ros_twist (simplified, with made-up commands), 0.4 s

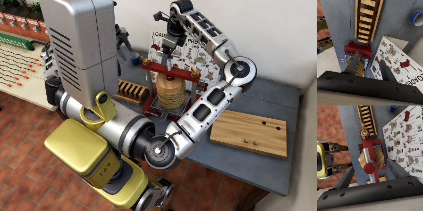R 428 8 402, -5 26 -96, 99 17 -1, 95. L 452 283 271, 6 -34 -94, 99 17 0, 56. Base. Camera -130 -393 999, 44 39 -81, 56 -82 -9

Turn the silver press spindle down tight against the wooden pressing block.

right_twist: {linear: {x: -0.025, y: -0.014, z: 0.003}, angular: {x: 0.00, y: 0.00, z: 0.00}}
right_gripper: {position: 0.110}
left_twist: {linear: {x: 0.000, y: 0.000, z: 0.000}, angular: {x: 0.00, y: 0.00, z: 0.00}}
left_gripper: {position: 0.056}
cmd_vel: {linear: {x: 0.000, y: 0.000}, angular: {z: 0.000}}
